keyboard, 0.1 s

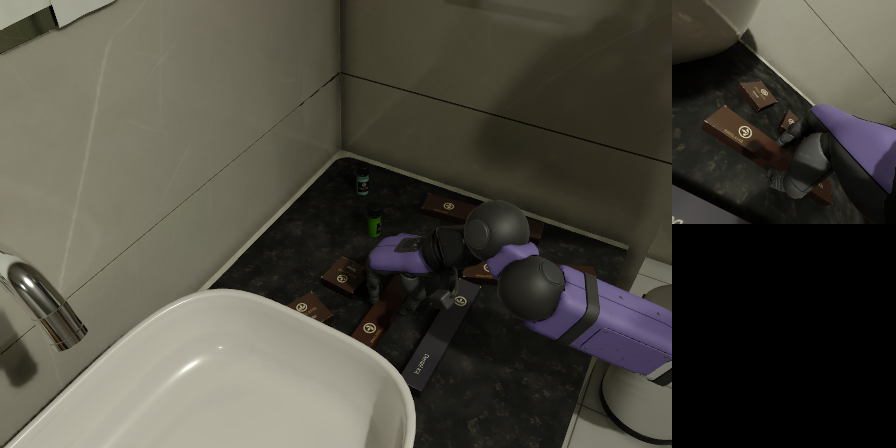R 66 683 583, -8 100 6, -83 -10 54, 29, tips 15 19 122, 24 63 123, 7 64 123, -8 29 64, -17 31 56. Camera 703, -1 67 74, 100 1 0

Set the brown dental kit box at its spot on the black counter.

> x15 thumb 1 -5 1 index 0 1 1 middle 0 2 1
